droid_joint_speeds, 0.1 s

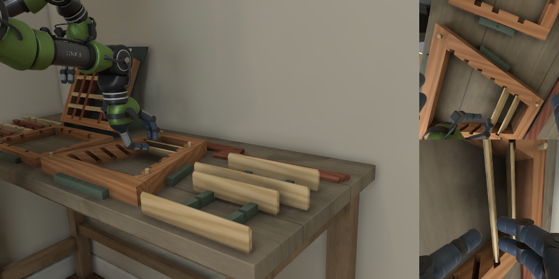R joints 3 -21 100 0 -80 10, 395 -251 73, 62 -14 -77, 76 -16 63, 16, tips 0 -17 145, 12 16 147, -12 16 147. L joints -51 1 110 -31 -85 -132, 393 -70 247, 0 0 -100, 100 3 0, 126, tips 0 75 145, 12 -74 147, -12 -74 147. Torso joints 842. Base. Camera -451 -883 356, 85 45 -27, 45 -89 -5

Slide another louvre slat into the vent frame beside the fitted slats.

[0.91, 0.08, 0.09, -0.09, -0.61, -0.84, 0.72, 0.000, 0.000, 0.000, 0.000, 0.000, 0.000, 0.000, 0.000, 0.000, 0.00, 0.00, 0.00, 0.00, 0.00, 0.00, 0.00, 0.000, 0.000, 0.000, 0.000, 0.000, 0.000, 0.000, 0.000, 0.000, 0.000, 0.000, 0.000, 0.00]
